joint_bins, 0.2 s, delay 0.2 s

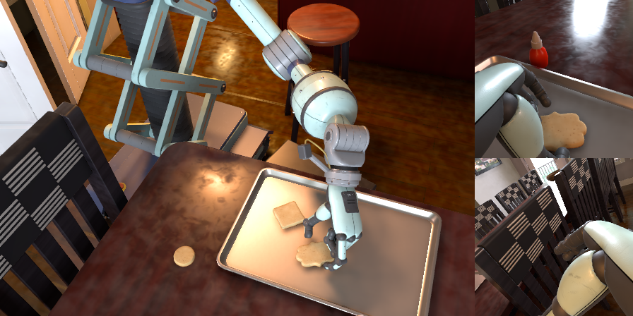R joints 46 46 -45 116 -101 43 -122, 508 -38 210, -21 85 -48, 97 24 0, 96, tips 15 -12 123, 21 106 124, 4 106 125, -13 107 122. L joints 9 49 30 63 55 -57 16, 493 723 18, 37 -32 -87, -65 -76 0, 38, tips 15 -11 114, 15 -84 116, 6 -44 70, -10 -41 62. Torso joints 253. Camera 939 841 783, -58 -35 -74, -46 89 -7

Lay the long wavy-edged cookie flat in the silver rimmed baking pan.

128 128 128 128 128 128 128 255 128 128 128 128 128 128 128 128 128 128 128 128 114 125 148 150 137 117 137 139 129 129 128 128 126 128 128 128 128 128 128 129 128
